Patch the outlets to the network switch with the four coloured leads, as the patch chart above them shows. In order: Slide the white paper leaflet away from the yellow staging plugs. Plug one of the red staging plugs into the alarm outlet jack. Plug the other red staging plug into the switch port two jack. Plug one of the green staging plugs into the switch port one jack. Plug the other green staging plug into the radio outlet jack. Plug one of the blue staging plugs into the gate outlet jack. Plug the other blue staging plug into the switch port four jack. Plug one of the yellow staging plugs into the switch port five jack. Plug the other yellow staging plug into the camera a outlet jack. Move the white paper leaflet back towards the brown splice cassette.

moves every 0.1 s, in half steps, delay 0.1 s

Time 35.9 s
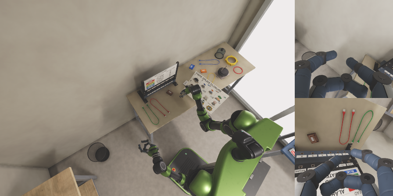C563 R567843429446584507446472421000t500487646i512521646m488478597e623845353 L476823308425539554546472584000t500513645i512479647m488521597e582849234

B520543519
B516534515
B511523511
B506511506
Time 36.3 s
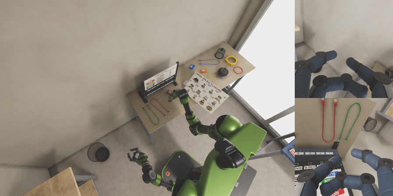C563 R543843420446584504450472418000t500487646i512521646m488478597e599845345 L459823294423539550542472586000t500513645i512479647m488521597e565848223

B505506503
B512510505
B523518510
B533527515
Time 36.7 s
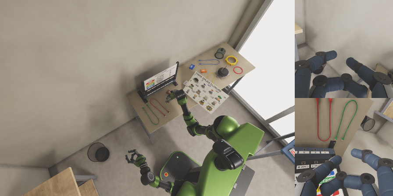C563 R536842418445584503452471417000t500487646i512521646m488478597e592845344 L454822291421538549541473587000t500513645i512479647m488521597e560848221

B540534518
B546539520
B548540522
B547540522
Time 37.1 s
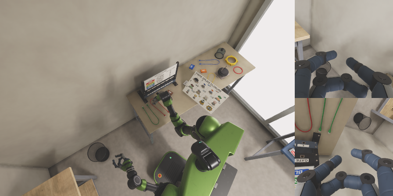C563 R506843414446584500456472415000t500487646i512521646m488478597e566845343 L430823283419539545536472589000t500513645i512479647m488521597e540849219

B544537521
B539533518
B532527515
B524520511
